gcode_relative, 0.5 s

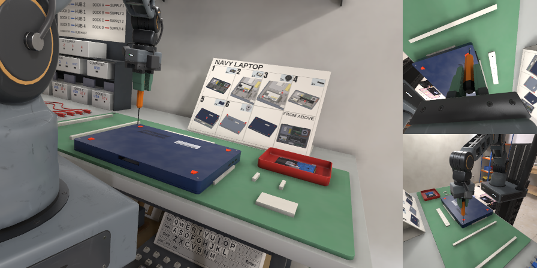R 529 316 158, 0 1 -100, 100 6 0, 18. Base. Camera -9 -317 257, 78 57 -27, 61 -78 12

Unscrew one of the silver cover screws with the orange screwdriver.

G91 G1 X-3.3 Y1.4 Z0.0 A0.0 B-0.1 C-38.9 S8.4
